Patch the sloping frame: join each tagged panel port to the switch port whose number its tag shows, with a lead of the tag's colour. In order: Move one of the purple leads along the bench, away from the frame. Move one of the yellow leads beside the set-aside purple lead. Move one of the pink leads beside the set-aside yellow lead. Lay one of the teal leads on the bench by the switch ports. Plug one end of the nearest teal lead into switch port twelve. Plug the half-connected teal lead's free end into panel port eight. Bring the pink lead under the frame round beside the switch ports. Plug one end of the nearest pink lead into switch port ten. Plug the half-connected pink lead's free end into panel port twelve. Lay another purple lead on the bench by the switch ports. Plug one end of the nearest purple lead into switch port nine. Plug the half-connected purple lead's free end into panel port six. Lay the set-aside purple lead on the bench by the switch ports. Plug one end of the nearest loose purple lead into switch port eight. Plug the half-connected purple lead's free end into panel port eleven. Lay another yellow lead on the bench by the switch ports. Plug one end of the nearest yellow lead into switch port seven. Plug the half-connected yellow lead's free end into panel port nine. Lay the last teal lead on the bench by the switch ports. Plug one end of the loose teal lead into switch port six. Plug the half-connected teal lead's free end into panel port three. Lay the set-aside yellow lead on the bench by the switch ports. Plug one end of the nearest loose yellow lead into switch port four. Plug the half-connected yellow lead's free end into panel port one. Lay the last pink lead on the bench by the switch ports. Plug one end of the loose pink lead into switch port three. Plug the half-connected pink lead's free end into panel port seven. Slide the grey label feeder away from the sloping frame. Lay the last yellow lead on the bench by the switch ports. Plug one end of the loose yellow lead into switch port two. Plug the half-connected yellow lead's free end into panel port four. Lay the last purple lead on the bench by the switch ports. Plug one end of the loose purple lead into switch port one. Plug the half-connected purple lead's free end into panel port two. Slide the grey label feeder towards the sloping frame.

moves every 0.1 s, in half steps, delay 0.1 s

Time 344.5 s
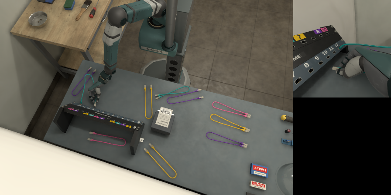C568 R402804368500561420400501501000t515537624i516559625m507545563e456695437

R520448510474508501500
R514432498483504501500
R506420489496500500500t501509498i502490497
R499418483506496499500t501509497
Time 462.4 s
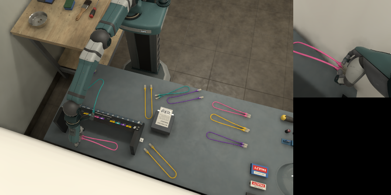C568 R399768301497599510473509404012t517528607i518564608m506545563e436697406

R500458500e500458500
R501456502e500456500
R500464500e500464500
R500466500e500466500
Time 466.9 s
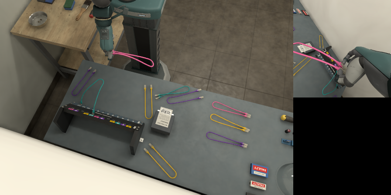C568 R454687378494599509495509400011t518528607i518564608m506545563e465590479

R500500500
hold
R500506500
R500516500e499514498
R500528500e500528500
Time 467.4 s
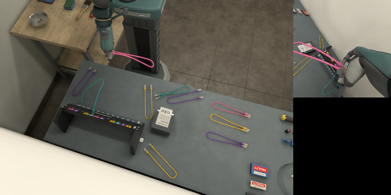C568 R454688378494599509495509401011t518528607i518564608m506545563e465590479

R500536500i501493497e501540502
R500542500e500542500
R500550500e500544496
R500554500e499544494
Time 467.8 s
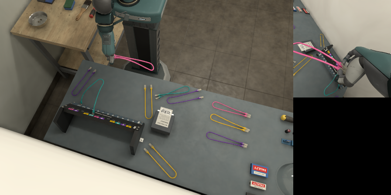C568 R454696378494599509495509401011t518528607i518564608m506545563e465597479

R500548500e499544498
R500542500e500544500
R501542502e500544500
R500542500e500542500
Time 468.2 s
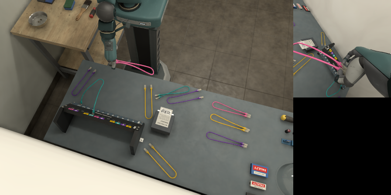C568 R454706378494599509495509401011t518528607i518564608m506545563e465606478

R500540500e500542500
R500540500e500542500
R500542500e500542500
R500542500e500542500
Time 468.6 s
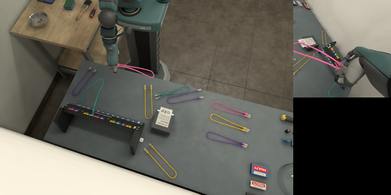C568 R454714378494599509495509401011t518528607i518564608m506545563e465615478

R500540500e501542502
R500540500e500542500
R500540500e500542500
R500542500e500542500
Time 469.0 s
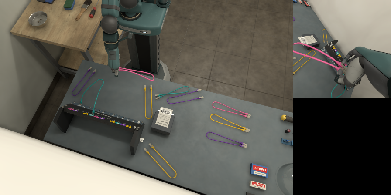C568 R454724378494599509495509401011t518528607i518564608m506545563e465624478

R500542500t501505496e500542500
R500542500e500542500
R500540500e500542500
R500540500t500505497e500542500
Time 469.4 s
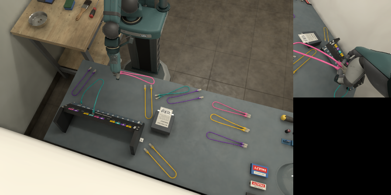C568 R454732378494599509495509401011t519528607i518564608m506545563e465633478

R500540500e500542500
R500540500e500542500
R500542500t499505497e500542500
R500538500e501542502
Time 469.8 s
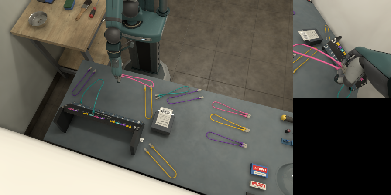C568 R454741378494599509495509401011t519528607i518564608m506545563e465641478

R500530500e501542506
R500518500e501532506
R500508500e502516504
hold
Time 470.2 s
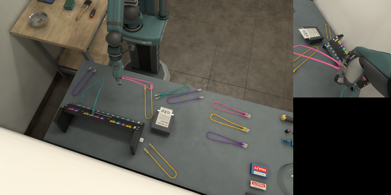C568 R454746378494599509495509401011t518528607i518564608m506545563e465649479

R500502500
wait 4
B498500500
B496500500
B493500500
